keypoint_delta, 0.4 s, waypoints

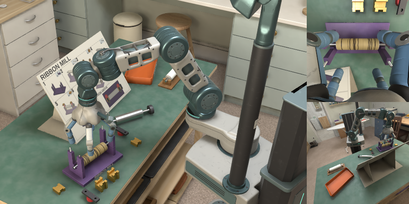R -195 962 1098, 0 100 0, -99 0 -10, 107, tips 0 -63 158, 64 0 158, 0 64 158, -63 0 158. Base. Camera 1090, 1 59 81, 100 -2 0

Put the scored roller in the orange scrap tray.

R500553501462500496537500503t500521500i481500500m500481500r520500500
